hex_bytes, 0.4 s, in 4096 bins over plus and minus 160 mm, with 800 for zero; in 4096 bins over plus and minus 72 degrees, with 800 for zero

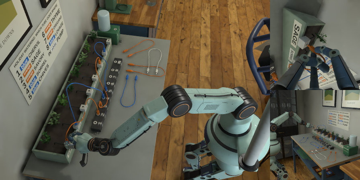R -315 1100 584, -83 43 34, -40 -90 16, 16, tips 0 27 102, 10 2 144, -11 1 144. Base. Camera 2072, 0 77 64, 100 -1 0

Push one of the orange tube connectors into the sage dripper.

7FF7A8825800800800FD8800800800800800800800800800800800800
